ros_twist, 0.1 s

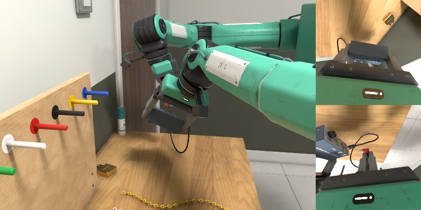R 530 81 154, -29 -1 -96, 27 -96 -7, 5. L 534 201 141, 51 -33 -80, 86 26 44, 90. Camera 432 904 406, 16 -94 -30, -99 -16 0

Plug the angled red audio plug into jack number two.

right_twist: {linear: {x: 0.007, y: 0.028, z: 0.000}, angular: {x: 0.02, y: 0.09, z: 0.12}}
right_gripper: {position: 0.000}
left_twist: {linear: {x: 0.000, y: 0.000, z: 0.000}, angular: {x: 0.00, y: 0.00, z: 0.00}}
left_gripper: {position: 0.080}
